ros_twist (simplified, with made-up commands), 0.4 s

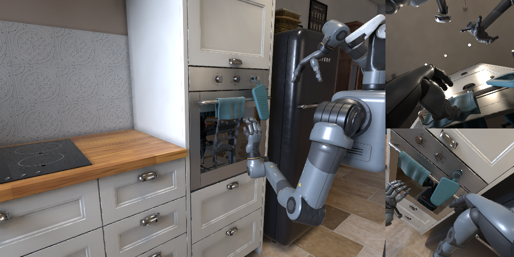R 343 -131 1216, 0 0 -100, 100 0 0, 96, tips 17 -13 122, 29 106 123, 6 107 125, -18 107 121. L 499 97 1007, 76 -18 62, 59 -18 -78, 50, tips 17 -13 124, 27 -80 125, 6 -80 125, -16 -80 121. Camera -194 946 1201, 79 -58 -19, -60 -80 -1

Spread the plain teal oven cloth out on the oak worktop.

right_twist: {linear: {x: 0.000, y: 0.000, z: 0.000}, angular: {x: 0.00, y: 0.00, z: 0.00}}
right_gripper: {position: 0.096}
right_thumb: {thumb_x: 0.000, thumb_y: 0.000, thumb_z: 0.000}
right_index: {index_x: 0.000, index_y: 0.000, index_z: 0.000}
right_middle: {middle_x: 0.000, middle_y: 0.000, middle_z: 0.000}
right_ring: {ring_x: 0.000, ring_y: 0.000, ring_z: 0.000}
left_twist: {linear: {x: -0.001, y: -0.013, z: -0.002}, angular: {x: -0.01, y: -0.05, z: 0.00}}
left_gripper: {position: 0.050}
left_thumb: {thumb_x: 0.000, thumb_y: 0.000, thumb_z: 0.000}
left_index: {index_x: 0.000, index_y: 0.000, index_z: 0.000}
left_middle: {middle_x: 0.000, middle_y: 0.000, middle_z: 0.000}
left_ring: {ring_x: 0.000, ring_y: 0.000, ring_z: 0.000}
